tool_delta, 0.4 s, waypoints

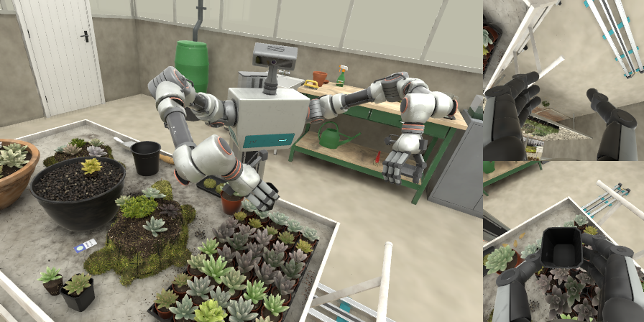R 109 465 633, 63 70 34, 48 0 -88, 50, tips 0 -36 145, 23 34 147, 0 32 146, -23 30 146. L 578 425 727, 3 93 -36, 97 6 22, 76, tips 0 47 145, 23 -46 147, 0 -46 147, -23 -45 146. Base. Camera 703, 5 49 87, 100 -10 0

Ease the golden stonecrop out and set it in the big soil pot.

R401503398464500535485t500511498i500493499m500493499r500495499 L500501500500500500501t500500500i500500500m500500500r500500500
